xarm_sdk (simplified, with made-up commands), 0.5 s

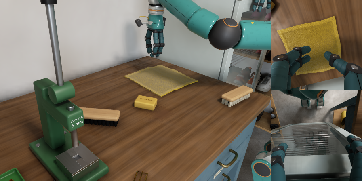R 302 39 1163, 0 0 -100, 0 100 0, 126, tips 0 -75 146, 12 74 147, -12 74 147. L 521 518 1002, 0 4 -100, 93 -36 -1, 29, tips 0 25 146, 12 -21 147, -12 -21 147. Camera -63 1201 1293, 62 -63 -46, -70 -71 3
right.set_servo_cartesian([301.7, 39.1, 1162.8, 180.0, 0.0, 180.0])
right.set_gripper_position(850)
right.move_thumb(0.0, -74.9, 145.6)
right.move_index(11.5, 73.6, 146.7)
right.move_middle(-11.5, 73.6, 146.7)
left.set_servo_cartesian([521.4, 518.0, 1002.2, -179.5, -2.0, 68.6])
left.set_gripper_position(197)
left.move_thumb(0.0, 25.0, 145.8)
left.move_index(11.5, -21.3, 146.7)
left.move_middle(-11.5, -21.3, 146.7)

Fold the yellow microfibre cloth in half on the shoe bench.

right.set_servo_cartesian([301.6, 39.1, 1162.9, 180.0, 0.0, 180.0])
left.set_servo_cartesian([571.1, 556.8, 984.6, -180.4, -3.3, 83.0])
left.set_gripper_position(196)
left.move_thumb(0.0, 23.9, 145.8)
left.move_index(11.5, -22.1, 147.0)
left.move_middle(-11.5, -22.1, 147.0)
